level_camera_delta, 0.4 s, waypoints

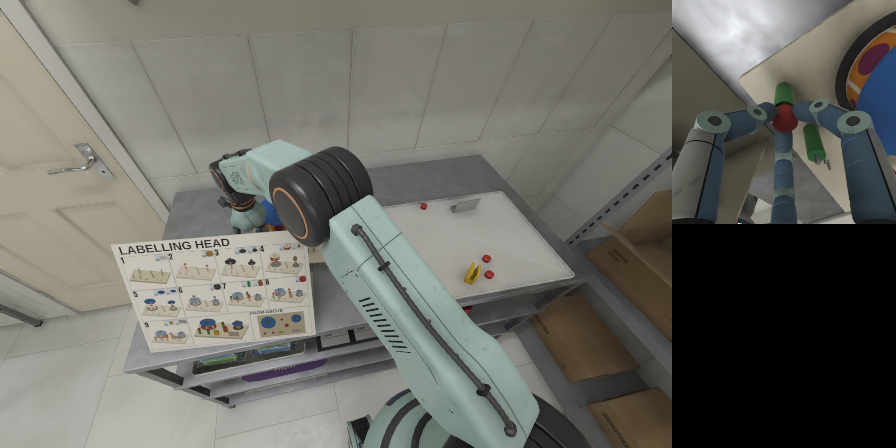R -235 626 473, 0 100 0, 85 0 53, 19, tips 0 -16 146, 16 9 146, -15 9 146. Base. Head -12 50. Camera 1564, 0 76 65, 100 0 0

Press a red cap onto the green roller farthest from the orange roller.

R500506500501500500484t500511495i485491492m515491492 B500499500 E499500
